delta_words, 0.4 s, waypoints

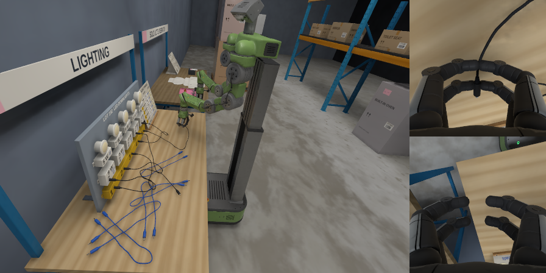R 16 718 1743, 0 100 0, -16 0 -99, 22, tips 18 -19 131, 18 19 131, -18 19 131, -18 -20 131. L -103 808 1403, -1 100 0, -45 0 -89, 0, tips 18 7 130, 18 -5 130, -18 -11 129, -18 11 129. Base. Camera 1636, 5 54 84, 100 -10 0

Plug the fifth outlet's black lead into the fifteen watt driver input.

R near 1 tipaway 0 close 1t500500500i500500500m500501500r500500500 L left 2 up 94 near 11 ccw 1 open 1t500486490i500521483m500520487r500479486 B499499500
